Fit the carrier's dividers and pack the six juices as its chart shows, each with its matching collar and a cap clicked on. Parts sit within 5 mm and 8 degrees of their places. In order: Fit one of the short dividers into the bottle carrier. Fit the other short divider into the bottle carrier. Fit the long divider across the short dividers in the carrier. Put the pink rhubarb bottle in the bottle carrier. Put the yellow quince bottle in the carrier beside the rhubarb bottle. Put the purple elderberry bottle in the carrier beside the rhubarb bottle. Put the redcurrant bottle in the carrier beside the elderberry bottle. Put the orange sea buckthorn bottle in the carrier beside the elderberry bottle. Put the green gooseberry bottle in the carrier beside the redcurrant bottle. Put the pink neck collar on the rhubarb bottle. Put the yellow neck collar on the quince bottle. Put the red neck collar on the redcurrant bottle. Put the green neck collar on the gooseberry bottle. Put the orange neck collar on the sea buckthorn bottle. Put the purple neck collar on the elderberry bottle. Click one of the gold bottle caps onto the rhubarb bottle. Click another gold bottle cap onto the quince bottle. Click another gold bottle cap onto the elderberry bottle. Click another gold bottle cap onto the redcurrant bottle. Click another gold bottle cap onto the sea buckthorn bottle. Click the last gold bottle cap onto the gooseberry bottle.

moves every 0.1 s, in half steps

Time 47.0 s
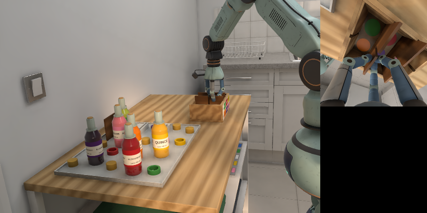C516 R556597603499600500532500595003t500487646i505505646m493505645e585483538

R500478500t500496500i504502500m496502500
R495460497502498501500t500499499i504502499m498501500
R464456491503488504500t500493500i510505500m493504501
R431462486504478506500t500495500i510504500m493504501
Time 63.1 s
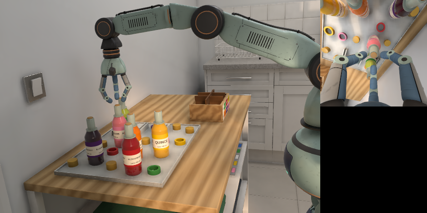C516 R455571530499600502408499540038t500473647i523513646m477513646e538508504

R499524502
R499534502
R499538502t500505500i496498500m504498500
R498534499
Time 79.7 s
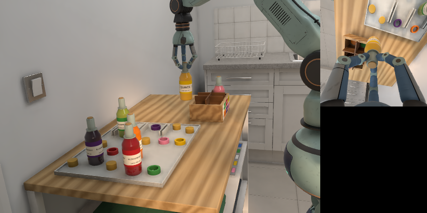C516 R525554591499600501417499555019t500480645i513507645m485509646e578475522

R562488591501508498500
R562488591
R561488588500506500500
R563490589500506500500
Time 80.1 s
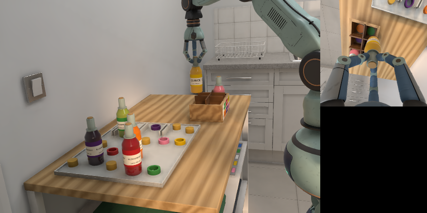C516 R538552611500600500420500559019t500480645i513507645m485509646e581481534

R561492588503506499500
R558496585503504499500i467479470m533477470
R552502575500504500500
R534512548
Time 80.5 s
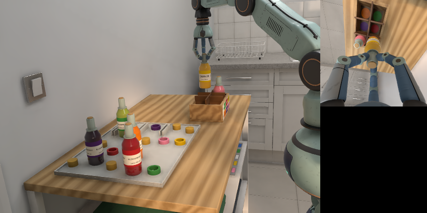C516 R550553629500600500422500562019t500480646i513507645m485509645e585493547

R514518521
R501512503503500499500
hold
hold
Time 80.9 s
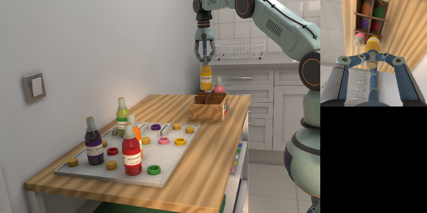C516 R551555630500600501422499562019t500480646i513507645m485509645e585495549

R500498500
hold
hold
hold
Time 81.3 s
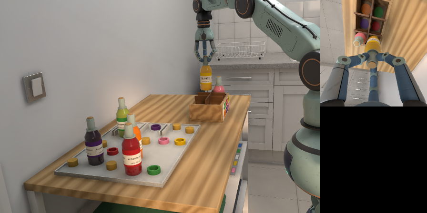C516 R551555630500600501422499562019t500480646i513507645m485509645e585495549

hold
R496512500501500498500
R491528500502500496500
R494542499
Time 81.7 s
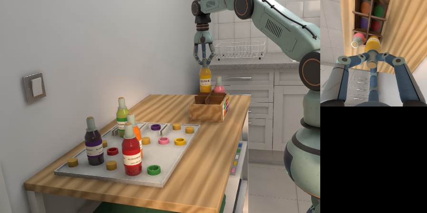C516 R550560630502600502422500562019t500480646i513507645m485509645e584496549

R498548499
R502550501
R502552501
R500552500
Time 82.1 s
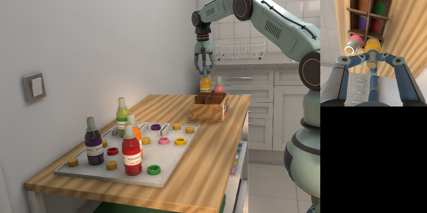C516 R550572630502600502422500562019t500480646i513507645m485509645e584497550

R498548499
R501540498
R501528498
R500512500
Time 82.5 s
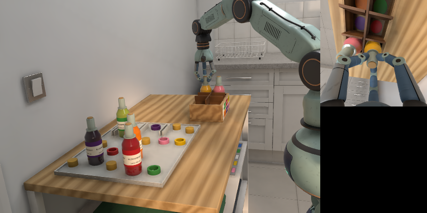C516 R550580630502600502422500562019t500480645i513507645m485509645e583499551

hold
R500500500m533476471
hold
R500502500t500523487i474483480m527482480
R500500500t500508497i490494495m510493495
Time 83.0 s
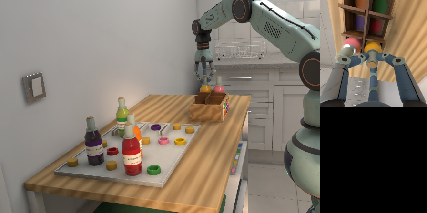C516 R550580630502600502422500562019t500480646i513507645m485509645e583499551

Rt500499500i501500500m499501500
Rt500497500i502502500m497502500
R500498500t500496500i504502500m496502500
R500480500
R497460496t500497500i505503500m496502500
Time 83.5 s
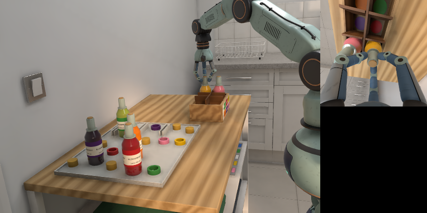C516 R550578630502600502422500562029t500475646i517509646m481511646e583499551

R479452474t500499500i506504500m497502500
R457458447t500499500m497502500
R439470430501500503500m498501501
R432486422
